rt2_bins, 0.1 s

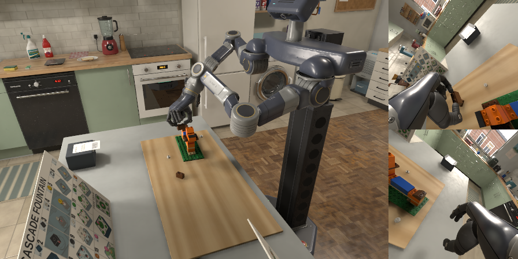R 402 -300 132, 0 0 -100, 100 -8 0, 51, tips 15 14 124, 24 80 126, 6 79 125, -10 40 66, -21 39 59. L 539 11 184, -2 21 -98, -99 -11 0, 16, tips 18 -25 107, 18 -66 109, 7 -44 63, -10 -42 56, -22 -42 51. Base. Camera 767 972 699, -25 -84 -47, -95 30 -3

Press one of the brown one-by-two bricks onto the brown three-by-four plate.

0 128 128 128 128 128 128 121 128 128 128 128 128 128 128 128 128 128 128 128 128 128 128 122 124 137 128 129 98 253 128 128 128 128 128 128 128 128 128 128 128 128 128 128 128 128 128 128
